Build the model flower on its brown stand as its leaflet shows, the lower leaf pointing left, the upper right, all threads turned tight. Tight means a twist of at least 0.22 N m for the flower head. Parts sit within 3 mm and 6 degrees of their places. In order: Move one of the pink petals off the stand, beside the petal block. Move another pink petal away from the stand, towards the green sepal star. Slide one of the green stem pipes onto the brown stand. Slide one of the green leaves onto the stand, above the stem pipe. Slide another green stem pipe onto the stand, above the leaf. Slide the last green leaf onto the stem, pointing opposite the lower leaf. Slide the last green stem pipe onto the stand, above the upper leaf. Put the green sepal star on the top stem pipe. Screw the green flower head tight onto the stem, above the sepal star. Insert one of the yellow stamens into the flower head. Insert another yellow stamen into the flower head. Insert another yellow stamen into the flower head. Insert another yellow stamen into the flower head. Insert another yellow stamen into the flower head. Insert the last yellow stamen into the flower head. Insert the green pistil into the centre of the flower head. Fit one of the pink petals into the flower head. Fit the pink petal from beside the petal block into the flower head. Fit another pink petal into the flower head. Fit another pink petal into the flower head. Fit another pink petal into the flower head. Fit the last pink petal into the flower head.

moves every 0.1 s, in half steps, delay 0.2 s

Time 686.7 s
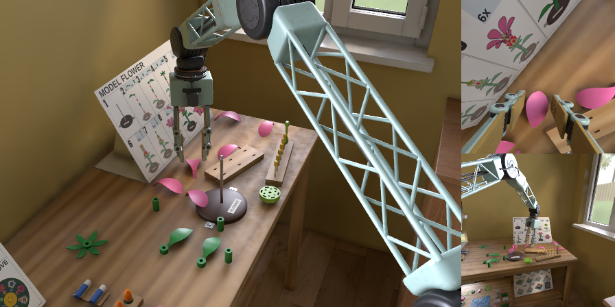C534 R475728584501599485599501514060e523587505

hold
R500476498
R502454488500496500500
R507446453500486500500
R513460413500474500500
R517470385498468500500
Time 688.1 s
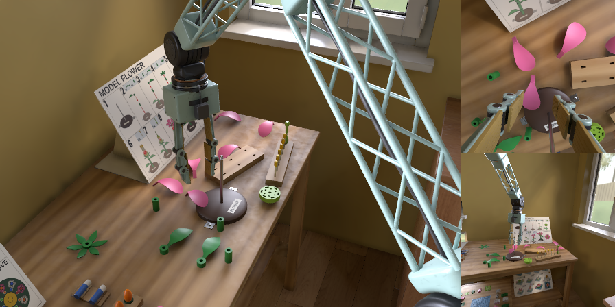C534 R482712535507599487582502557060e524548474

hold
hold
hold
R500514498498500498500
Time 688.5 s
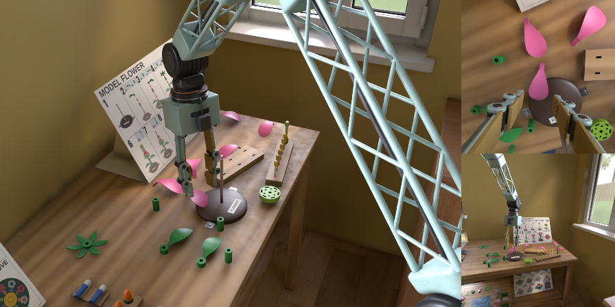C534 R483716531508599486580502560060e523550474

R501530496499498496500
R501538494501498496500
R501534494501500496500
R501522494
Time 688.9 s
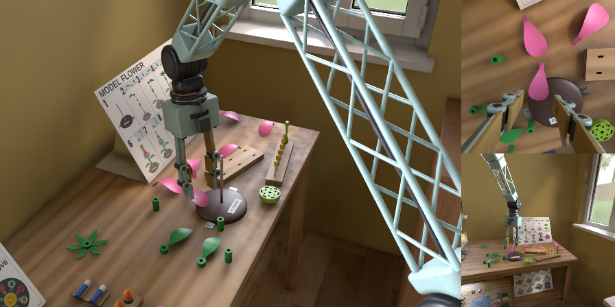C534 R483720531510598485580501560060e521553476

R500514498
hold
hold
hold
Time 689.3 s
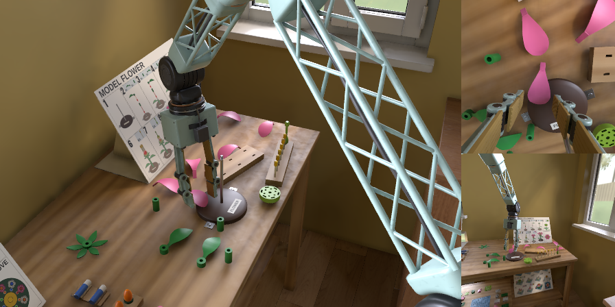C534 R483724530512598485580499560060e520555477

R500500500500500500478
hold
hold
hold
hold
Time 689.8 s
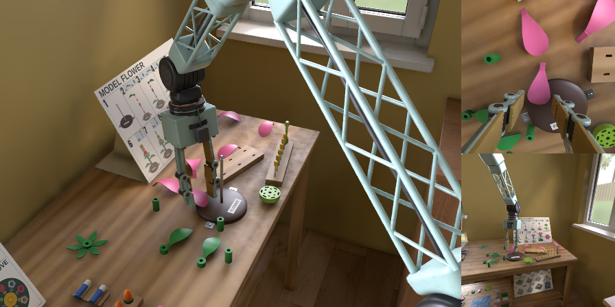C534 R483724530512598485580500560045e520555477

hold
hold
R500500500500500500490
hold
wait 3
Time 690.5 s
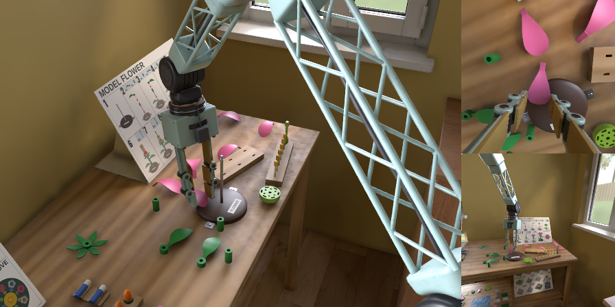C534 R483724530512598485580500560044e520555477

hold
R492478498
R481458492502504500500
R455450471508516502500
R428462449512526502500
